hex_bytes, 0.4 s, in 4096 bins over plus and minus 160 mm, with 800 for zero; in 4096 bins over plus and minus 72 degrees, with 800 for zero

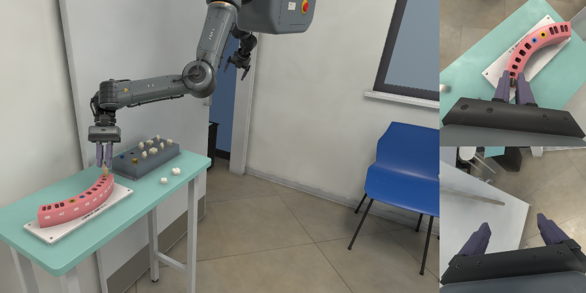R 99 354 1715, -26 84 48, 93 35 -10, 94. L -354 505 905, 6 85 -53, -99 0 -12, 17. Base. Camera 618, 2 42 91, 100 -6 0

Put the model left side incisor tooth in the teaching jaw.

80080080080080080000074680291F800800800FF4800800800
